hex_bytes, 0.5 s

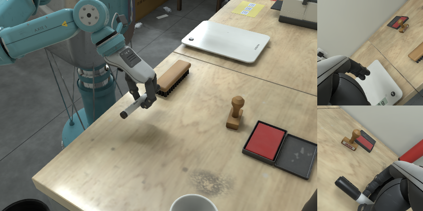R -45 465 557, 4 100 4, 79 0 -61, 12, tips 15 30 124, 21 57 125, 4 58 125. L 31 320 971, 0 100 0, -85 0 53, 96, tips 15 12 123, 21 -106 124, 4 -106 125. Camera 536, -1 66 75, 100 1 0

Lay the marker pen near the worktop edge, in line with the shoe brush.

6F3774A708097F473CFFF800800800800800800800800800801800800800800800000800800800800800800800800800
